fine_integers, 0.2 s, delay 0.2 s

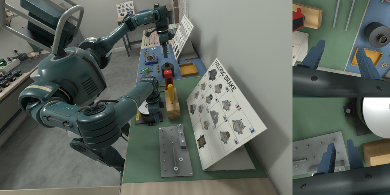R 401 -62 92, 0 1 -100, -12 99 1, 24. L 445 282 265, 0 0 -100, -12 99 0, 62. Base. Camera 526 -527 637, -24 73 -64, 97 14 -20
40088,-6230,9206,-1819,31357,80,2353,44477,28236,26469,1915,-31355,42,6236,0,0,0

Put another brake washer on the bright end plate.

45185,-14290,8182,-1811,31344,23,2353,44486,28232,26474,1916,-31354,33,6237,-2,-3,0
